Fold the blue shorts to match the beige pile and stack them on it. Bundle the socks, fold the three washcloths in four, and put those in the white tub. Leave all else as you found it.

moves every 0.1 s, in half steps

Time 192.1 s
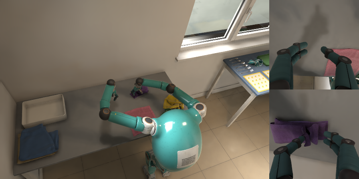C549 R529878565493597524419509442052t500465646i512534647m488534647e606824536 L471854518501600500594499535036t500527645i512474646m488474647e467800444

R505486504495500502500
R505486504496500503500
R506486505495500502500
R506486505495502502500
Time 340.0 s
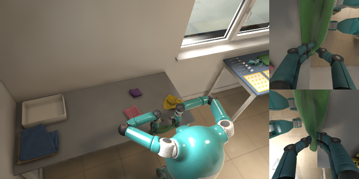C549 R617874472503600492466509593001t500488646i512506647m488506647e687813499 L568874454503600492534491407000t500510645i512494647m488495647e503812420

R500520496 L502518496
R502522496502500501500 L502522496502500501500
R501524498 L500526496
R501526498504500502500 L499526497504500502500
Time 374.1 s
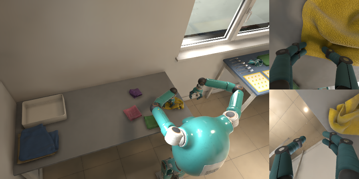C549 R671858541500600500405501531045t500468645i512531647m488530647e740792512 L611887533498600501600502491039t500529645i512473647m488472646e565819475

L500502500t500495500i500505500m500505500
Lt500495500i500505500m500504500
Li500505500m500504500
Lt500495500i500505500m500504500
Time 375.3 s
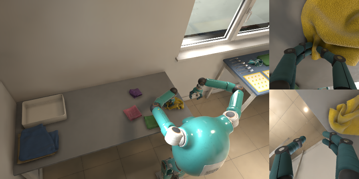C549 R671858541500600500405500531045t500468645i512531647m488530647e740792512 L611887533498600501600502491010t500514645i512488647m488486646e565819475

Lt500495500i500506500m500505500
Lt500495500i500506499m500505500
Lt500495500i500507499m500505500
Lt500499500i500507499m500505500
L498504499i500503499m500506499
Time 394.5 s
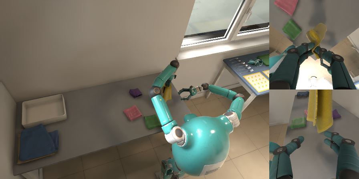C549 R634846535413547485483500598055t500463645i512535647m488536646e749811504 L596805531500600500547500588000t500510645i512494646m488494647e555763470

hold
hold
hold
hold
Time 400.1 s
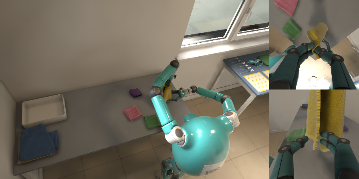C549 R608849531408531477476500597030t500476646i512523647m488523647e728826510 L596805531500600500547500588000t500510645i512494646m488494647e556763470

Rt500505500i500495500m500494500
Rt500505500i500494500m500494500
Rt500505500i500494500m500494500
Rt500505500i500494500m500494500
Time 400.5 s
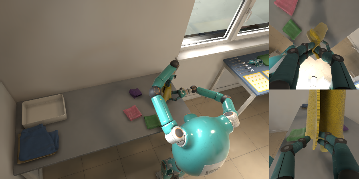C549 R608849531408531477476500597017t500482646i512516647m488516647e728826510 L596805531500600500547500588000t500510645i512494646m488494647e556763470

Rt500505500i500494500m500494500
Rt500505500i500494500m500494500
Rt500505500i500494500m500494500
Rt500505500i500494500m500493500
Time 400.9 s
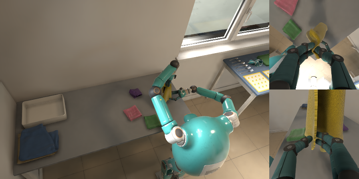C549 R608849531408531477476500597004t500488646i512509647m488509647e728826510 L596805531500600500547500588000t500510645i512494646m488494647e556763470

Rt500505500i500494500m500493500
Rt500505500i500494499m500493499
Rt500507499i500493499
Rt500508496i500493497m500492496
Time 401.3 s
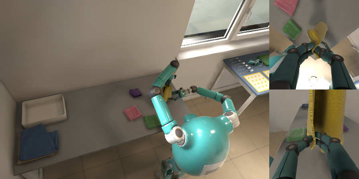C549 R608849531408531477476500597000t500490647i512506648m488505648e728826510 L596805531500600500547500588000t500510645i512494646m488494647e556763470

Rt500520489i500484492m500483491
Rt500530482i500476487m500475486
Rt500532480i500475485m500473485
hold
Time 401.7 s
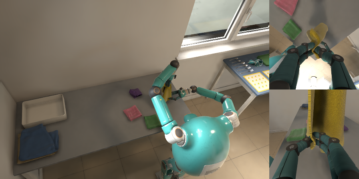C549 R608849531408531477476500597000t500492646i512503647m488504647e728826510 L596805531500600500547500588000t500510645i512494646m488494647e556763470

hold
R500500502
hold
hold
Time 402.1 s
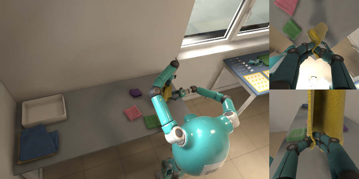C549 R608849531408531477476500597000t500493646i512503647m488503647e728826510 L596805531500600500547500588000t500510645i512494646m488494647e556763470

hold
hold
hold
hold
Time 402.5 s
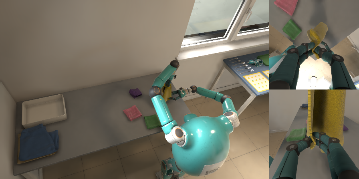C549 R608849531408531477476500597000t500493646i512503647m488503647e728826510 L596805531500600500547500588000t500510645i512494646m488494647e556763470

R500500502
hold
hold
hold
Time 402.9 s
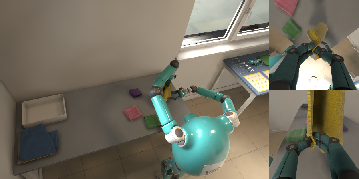C549 R608849532408531477476500597000t500493646i512503647m488503647e728826510 L596805531500600500547500588000t500510645i512494646m488494647e556763470

hold
hold
hold
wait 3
R508496502501500496500 L500500500500502500500
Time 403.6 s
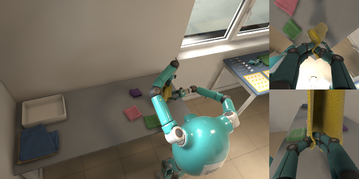C549 R608849532408531477476500597000t500493646i512503647m488503647e728826510 L596805531500600500547500588000t500510645i512494646m488494647e556763470

R515492506502498492500 L500502498500506500500
R523486507503498488500 L501502496500510500500
R529484509504498484500 L501504496500512500500
R533480508507498481500e518440512 L501506496500514500500
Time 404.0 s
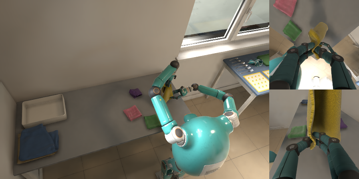C549 R612847533411539476475500597000t500493646i512503647m488503647e731819512 L596805530500600500553500585000t500510645i512494646m488494647e555763470

R535478508507498477500 L503508497500518500500
R537476511506498477500 L501508494500518500500
R535476508506496477500 L502508492500518500500
R533478508506496475500 L502508492500518500500
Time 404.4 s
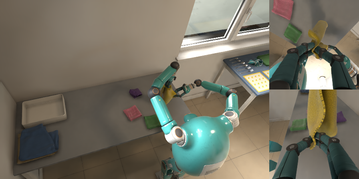C549 R620843535419555477473500596000t500493646i512503647m488503647e734806514 L596807529500600500564500577000t500510645i512494647m488494647e554764470

R532478505506498475500 L502510492500518500500
R532478505508498475500 L502512492500516500500
R530478503508498475500 L504512491500516500500
R530476503507498477500 L504512491500516500500
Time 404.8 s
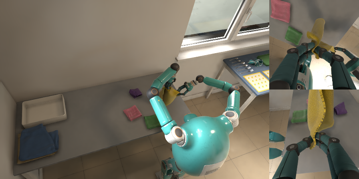C549 R626839536430568479471500596000t500493646i512503647m488503647e735796514 L597809528500600500572500570000t500510645i512494647m488494647e552766470

R529476501506498477500 L502512490500516500500
R525478500506498475500 L502514490500516500500m500523487
R521478499508498475500 L502512490500516500500
R519478498508498475500 L503512488498516500500
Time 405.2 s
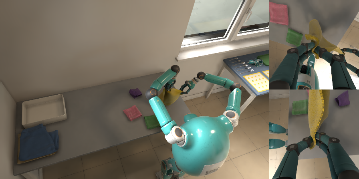C549 R633834536445582483470500595000t500493645i512503647m488503647e734787515 L597812525500600500581500559000t500510645i512494647m488494647e550767469

R515478499508498475500t500529481e481460504 L505512489498516500500
R511478498508498475500e476460505 L504512491500514500500
R509478496507498477500 L502512492500512500500
R509478496507498477500 L502512490500512500500
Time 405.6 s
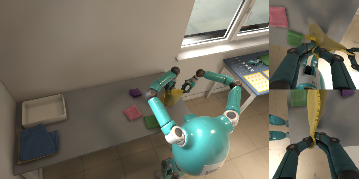C549 R636829535461591488469499595000t500493645i512503647m488503647e729779515 L598815523500600500586500550000t500510645i512494647m488494647e549769469

R509478496508498475500 L502510490500510500500
R509478496508498475500 L502510490500510498500
R507480496508498475500 L502510492500512498500
R505480495508498475500 L502510492500512500500
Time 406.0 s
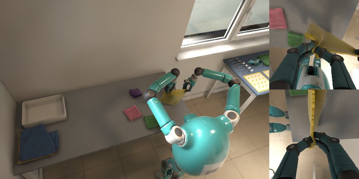C549 R639825535478597493467499595000t500493645i512503647m488503647e723773516 L599817521500600500590500543000t500510645i512494647m488494647e547770468

R503480495507498477500 L504510493500510500500
R503480497507498479500 L504510493500510500500
R503482497507498479500 L502508492500510500500
R501486496504500482500 L501504494500508500500
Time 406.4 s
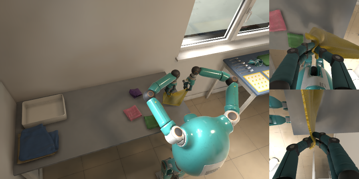C549 R640821534492600498466500594000t500493645i512503647m488503647e716769517 L599819520500600500593500537000t500510645i512494647m488494646e546771468

R501490496503500488500 L501504496
L500502498500502500500
hold
R500500500500500498500
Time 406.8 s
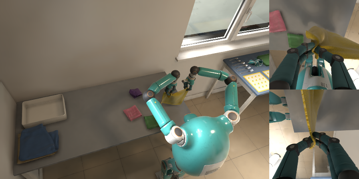C549 R640820533500600500466500594000t500493645i512503647m488503647e713767517 L599819519500600500594500535000t500510645i512494647m488494646e546772468

L500500500
hold
hold
hold
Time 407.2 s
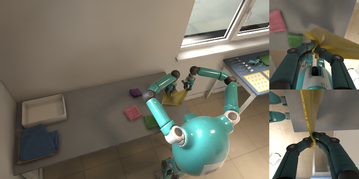C549 R640820533500600500466500594000t500493645i512503647m488503647e713767517 L599819519500600500594500535000t500510645i512494647m488494646e546772468

hold
hold
hold
hold
